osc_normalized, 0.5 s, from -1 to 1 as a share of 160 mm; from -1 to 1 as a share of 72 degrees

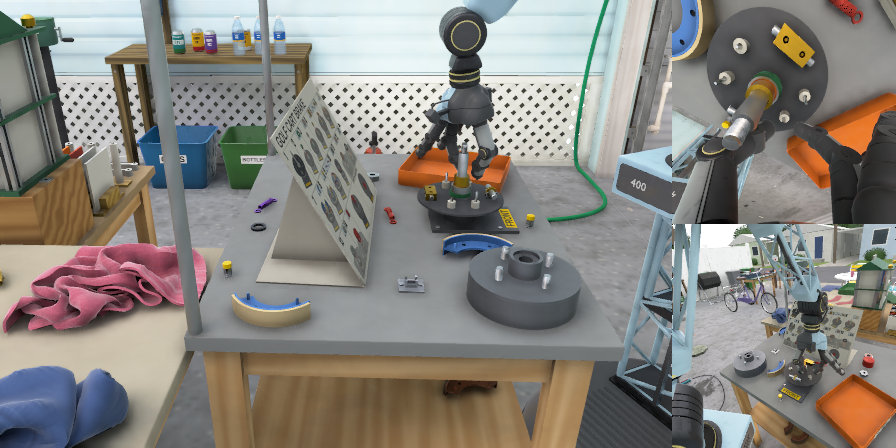R 415 -279 105, -14 2 -99, 15 -99 -4, 24, tips 0 -24 176, 30 123 159, 0 23 179, -30 120 161. Base. Camera 1135 708 555, -35 -83 -44, -92 39 -1

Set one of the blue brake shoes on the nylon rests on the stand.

[-0.027, 0.067, 0.345, -0.026, -0.034, 0.281, 0.84, 0.000, 0.019, -0.008, 0.000, -0.021, 0.017, 0.000, -0.047, -0.021, 0.000, -0.022, 0.022, 0.000, 0.000, 0.000]
